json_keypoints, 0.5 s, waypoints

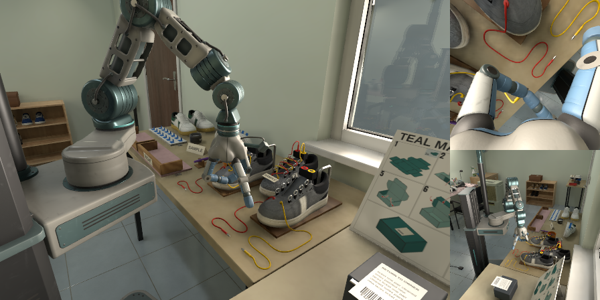R 309 -214 98, -1 0 -100, -87 49 1, 0, tips 0 -7 128, 123 0 139, 0 8 128, -124 0 138. Base. Camera -229 -583 456, 77 54 -35, 58 -82 0
{"arm": {"points": [309.4, -214.2, 217.6, 317.3, -218.8, 97.5, 299.9, -209.0, 97.7], "thumb": [0.0, -7.1, 128.0], "index": [122.5, 0.0, 138.5], "middle": [0.0, 8.3, 127.7], "ring": [-124.1, 0.0, 138.1]}, "base": [0.0, 0.0, 0.000]}

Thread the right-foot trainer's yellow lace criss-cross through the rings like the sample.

{"arm": {"points": [332.4, -171.2, 143.6, 340.9, -175.4, 23.6, 323.0, -166.5, 23.6], "thumb": [0.0, -2.5, 123.5], "index": [125.3, 0.0, 135.8], "middle": [0.0, 2.2, 122.2], "ring": [-123.9, 0.0, 137.3]}}
